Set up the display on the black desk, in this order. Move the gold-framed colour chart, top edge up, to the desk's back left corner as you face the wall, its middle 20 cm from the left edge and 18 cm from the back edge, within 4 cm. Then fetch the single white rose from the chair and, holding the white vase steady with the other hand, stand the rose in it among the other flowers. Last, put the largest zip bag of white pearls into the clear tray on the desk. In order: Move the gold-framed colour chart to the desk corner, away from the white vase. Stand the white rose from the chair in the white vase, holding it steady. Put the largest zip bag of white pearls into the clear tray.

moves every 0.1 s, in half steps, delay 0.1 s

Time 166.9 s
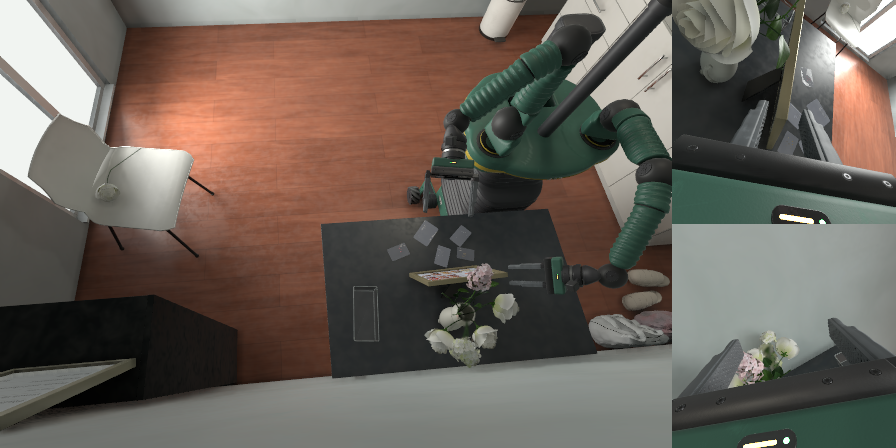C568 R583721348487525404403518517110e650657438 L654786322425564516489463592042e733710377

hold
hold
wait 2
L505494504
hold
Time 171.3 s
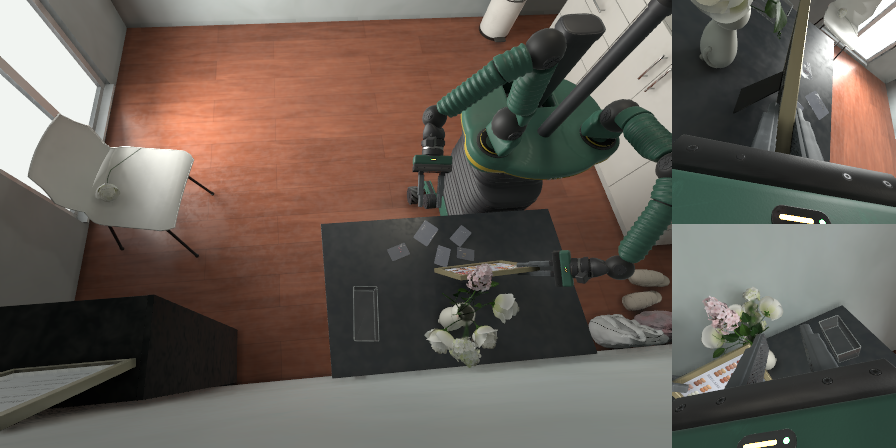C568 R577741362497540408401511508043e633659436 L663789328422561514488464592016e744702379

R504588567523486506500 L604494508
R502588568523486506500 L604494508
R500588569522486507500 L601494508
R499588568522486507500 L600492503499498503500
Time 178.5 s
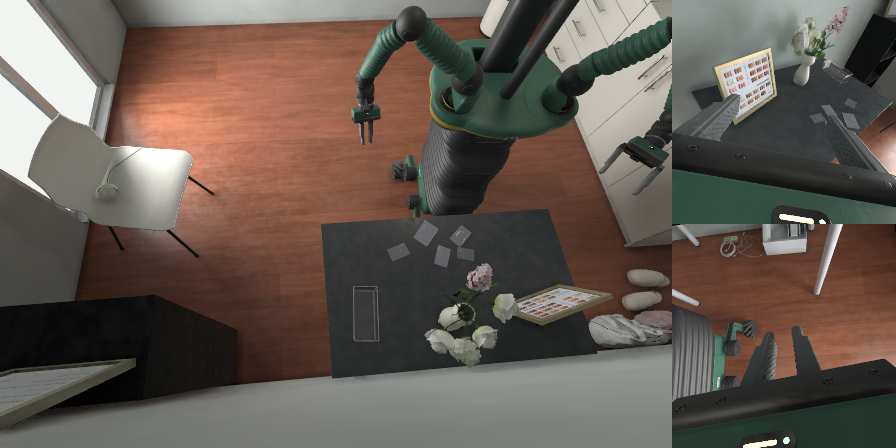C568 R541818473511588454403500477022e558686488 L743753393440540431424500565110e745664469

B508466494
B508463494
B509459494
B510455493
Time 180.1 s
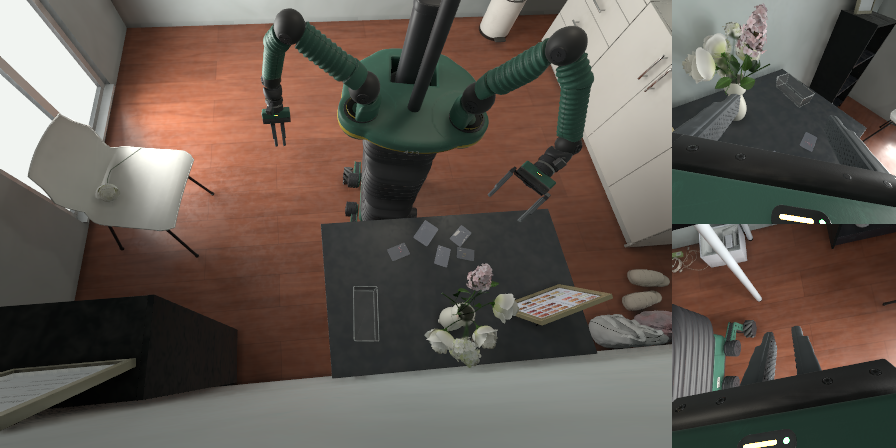C568 R449818468506588453401500487022e465686482 L642754369433540437431500573110e649664444

B515429489
B515429489
B516429489
B516429488
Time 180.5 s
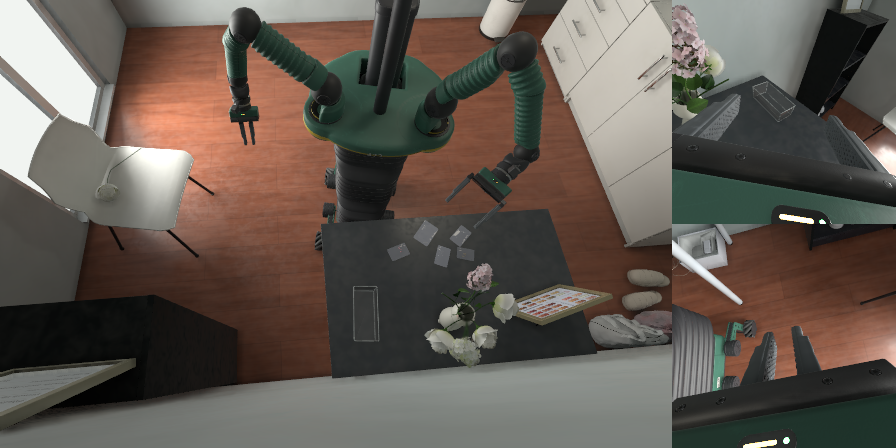C568 R412818469504588453400500491022e433686482 L601753362431540440434500575110e615664437

B515429488
B515429489
B516429489
B516429489
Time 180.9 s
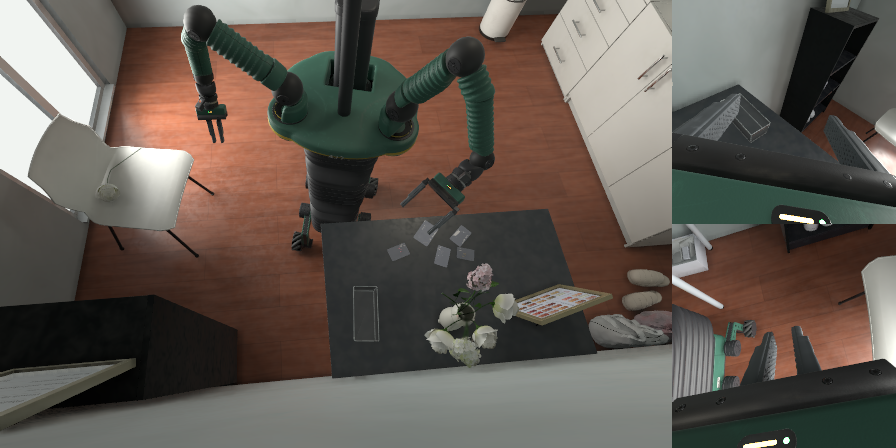C568 R383818471503588453400500494022e400686483 L568754357429540442437500577110e581664432

L500498500 B515430489
B515431489
B515433489
B514435489
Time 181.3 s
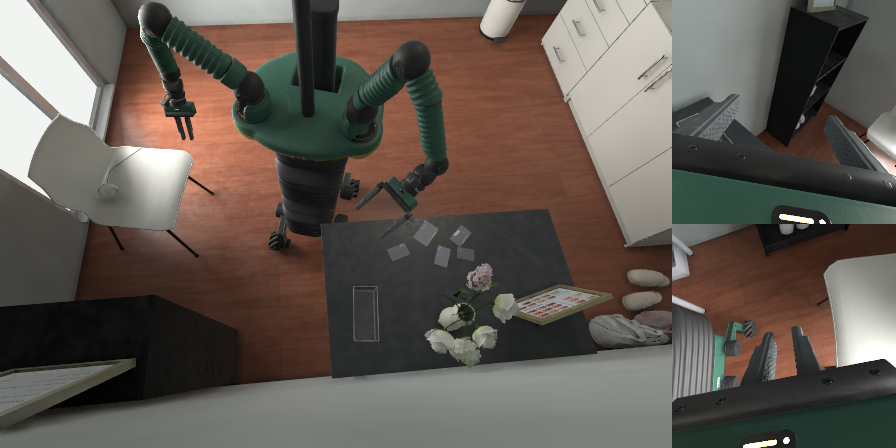C568 R350818474501588453400500497022e368686485 L531753354427540444439500579110e547664428

B513436490
B514438490
B514440490
B513442491
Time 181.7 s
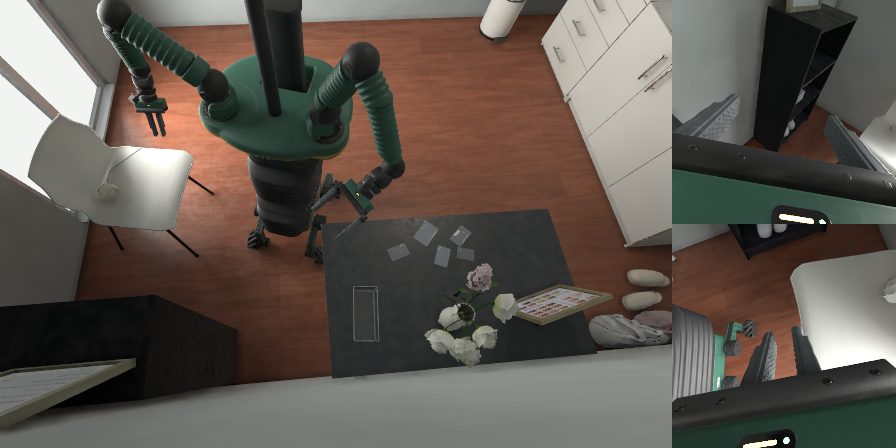C568 R316818478500588453400500501022e339686488 L493753352425540447442500582110e516664425

B512444491
B511447491
B511450492
B511453493
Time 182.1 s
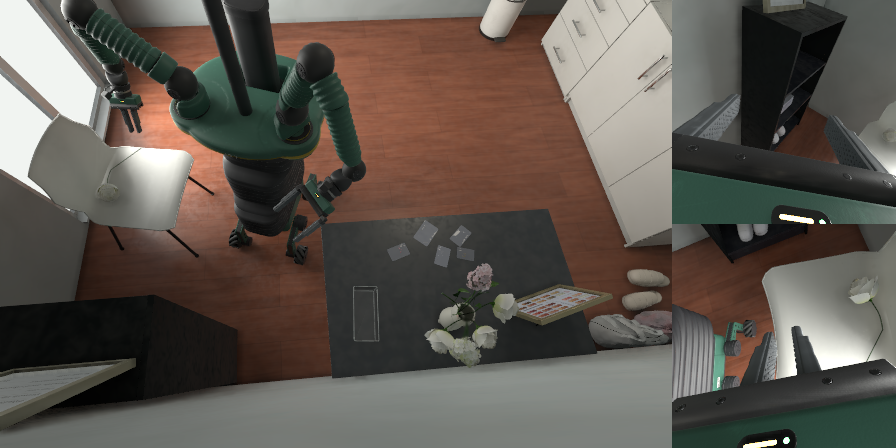C568 R290818482498588453400500504022e313686492 L463753351424540449445500583110e488664423

B510455493
B509458493
B508462494
B508466495
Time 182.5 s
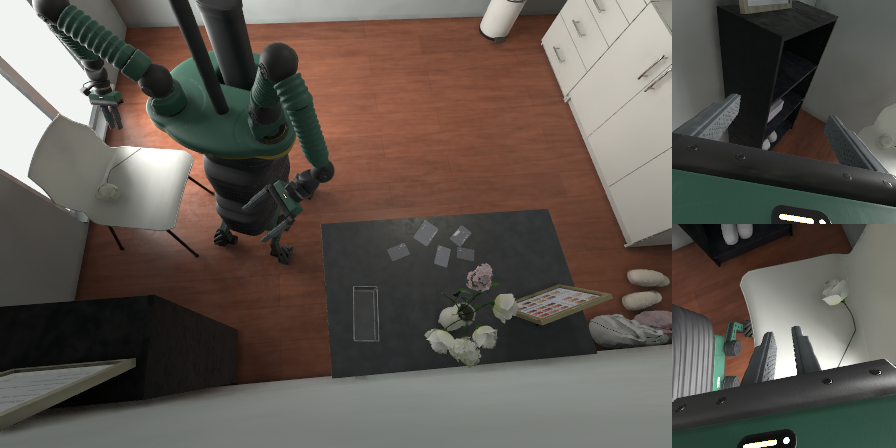C568 R270818486497588453400500506022e293686495 L440753350422540451447500585110e466664423

B507469495
B506472495
B505476496
B505480497
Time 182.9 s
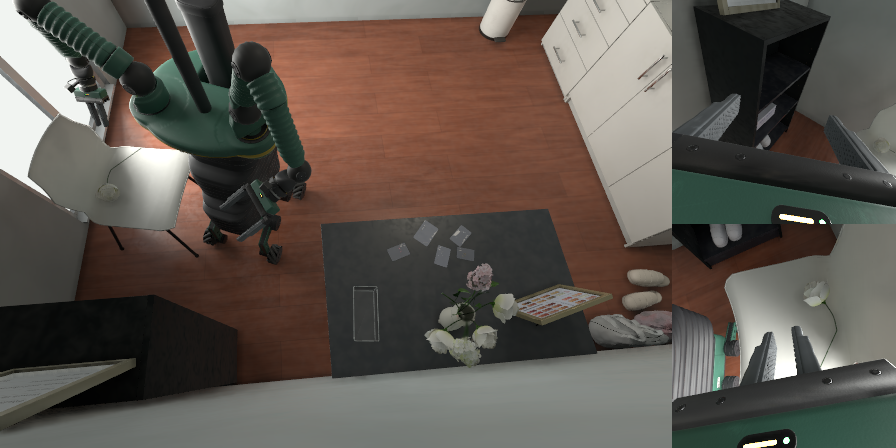C568 R257818489496588453400500508022e279686497 L425753351422540452448500585110e451664422

B504484498
B503487498
B502491498
B501495499
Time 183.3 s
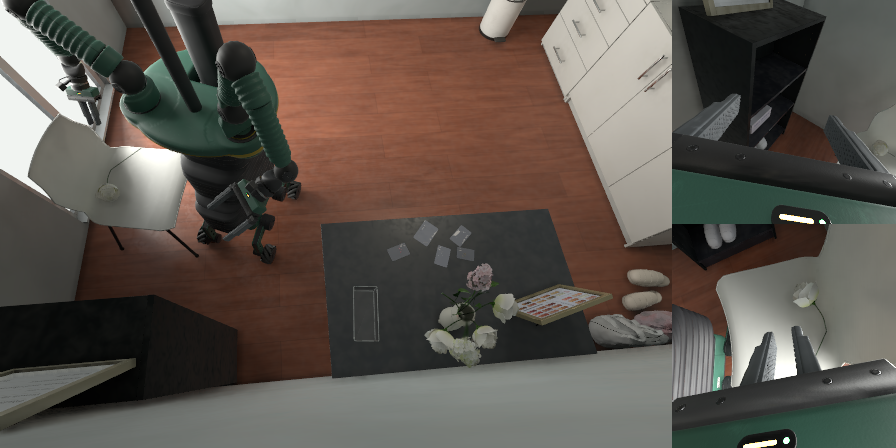C568 R247818491496588453400500509022e271686499 L414753351421540453449500586110e443664422

hold
hold
hold
R503502501 L503504501
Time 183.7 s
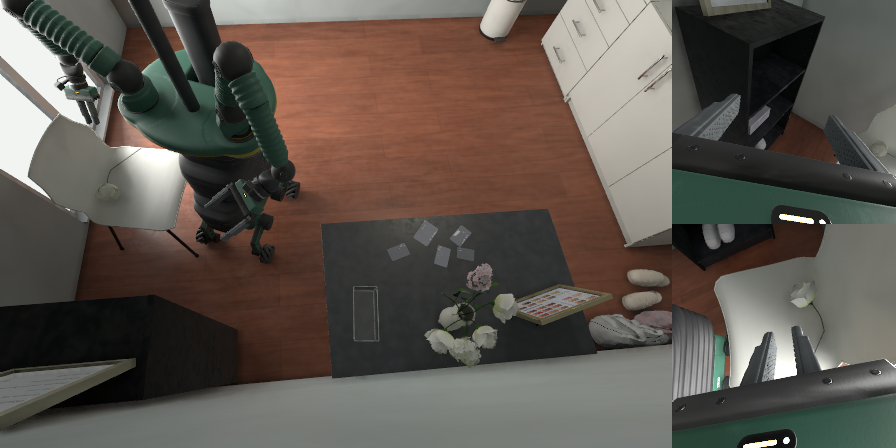C568 R246818491496588453400500509022e270686499 L413753351421540453449500586110e441664422

R500516500e498520501 L500516500e498516501
R498530501e502534499 L498530501e497534502
R500542500e500544500 L499540503e498544501
R501550502e495550503 L503550501e506546494
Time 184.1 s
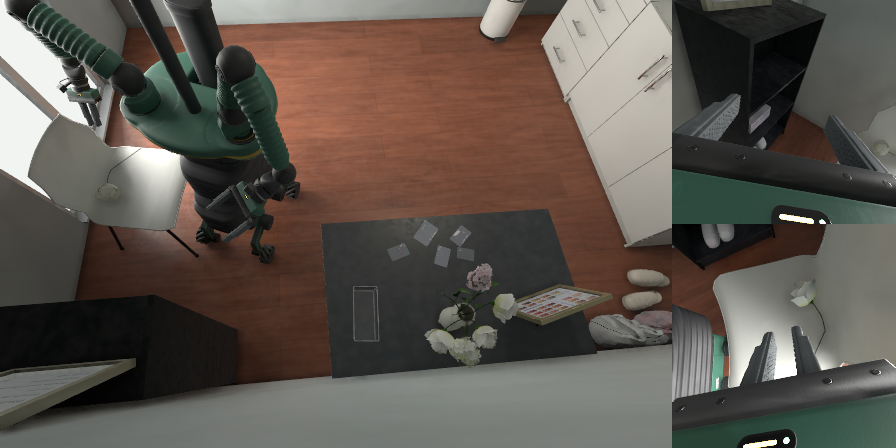C568 R246822491496588453400500509022e269690499 L413758351421540453449500586110e441668422

R501548502e495548503 L503550501e506546494
R502540499e500542500 L503542501e502542499
R502536499e502538499 L503536501e498540501
R501536502e502538499 L501536502e498540501
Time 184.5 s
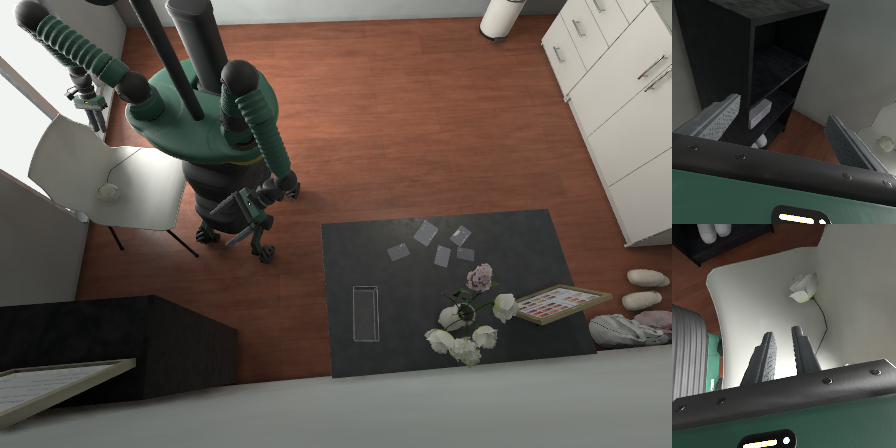C568 R246833491496588453400500509022e269701500 L413768351421540453449500586110e442678421

R501538502e500540500 L500538500e500540500
R500538500e500540500 L502540499e500540500
R502536499e500540500 L503538501e500540500
R503534501e502538499 L501536502e499540503
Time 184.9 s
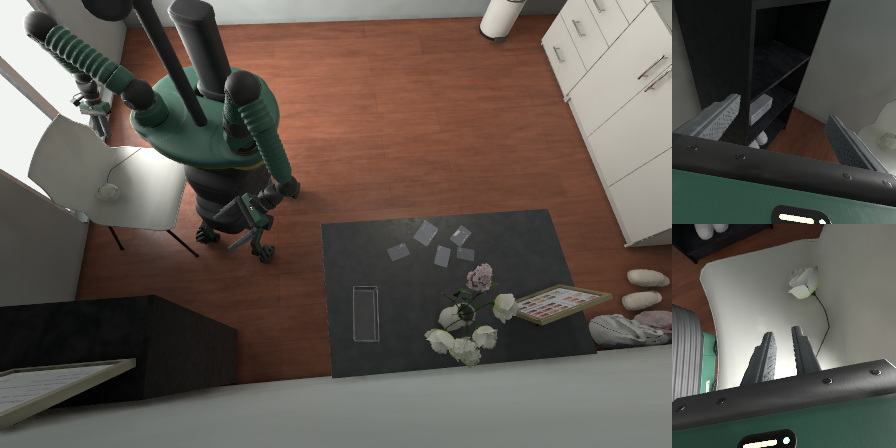C568 R246842491496588453400500509022e269709500 L413777351421540453449500586110e442687421

R501530502e503536498 L501532502e496538505
R501520502e507526496 L503520501e493532507
L503506501
hold
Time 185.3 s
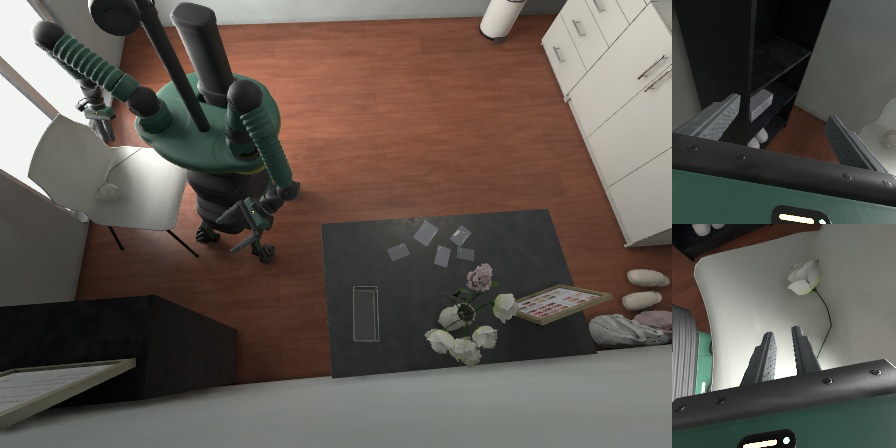C568 R246848491496588453400500509022e270717499 L413784351421540453449500586110e441695422

hold
R502500499
hold
R501502497502500499495
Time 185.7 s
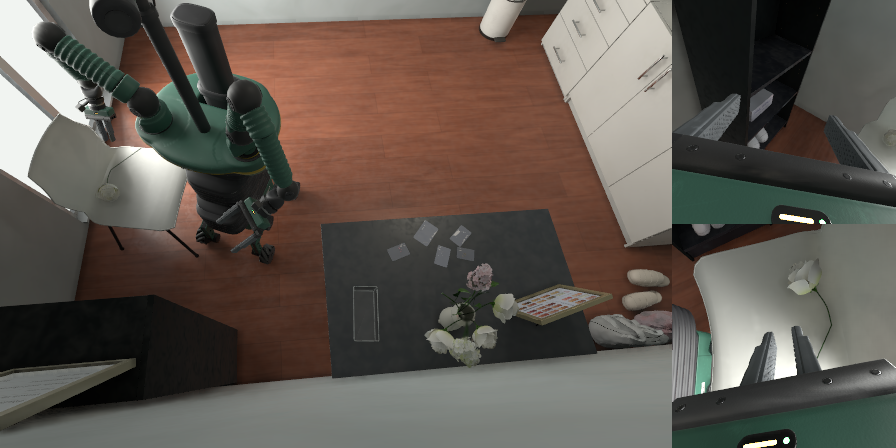C568 R246849491496588453400500509022e270717499 L413784351421540453449500586110e441695423

R496512486509496499500
R487524473517492501500
R481538457526490500500
R477548448532488498500
